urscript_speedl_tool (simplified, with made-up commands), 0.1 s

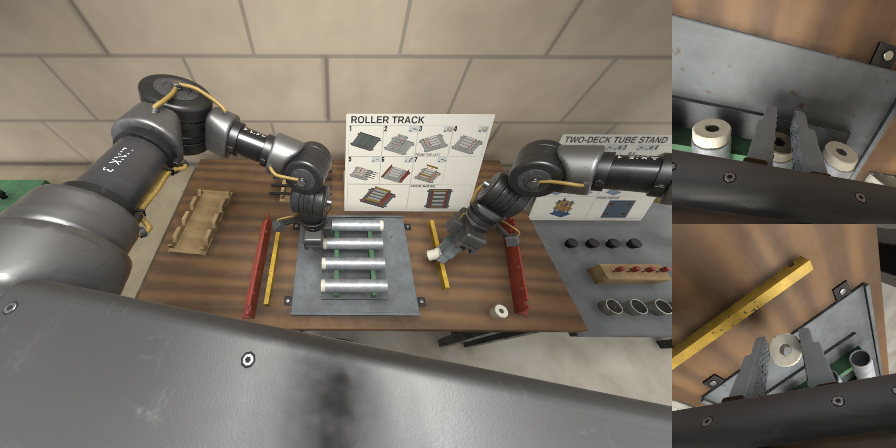R 285 576 278, -31 93 -20, -28 -29 -92, 31. L -55 611 324, 0 100 0, 1 0 100, 16. Base. Head 10 57. Camera 661, 0 84 54, 100 0 0

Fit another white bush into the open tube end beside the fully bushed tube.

right: speedl(in_tool([-0.094, -0.021, 0.032, 0.03, -0.58, -0.39]), a=5)
right: rq_move(255)
left: speedl(in_tool([0.000, 0.000, 0.000, 0.00, 0.00, 0.00]), a=5)
left: rq_move(219)
set_base([0.000, 0.000, 0.00])
set_head([0.00, 0.00])
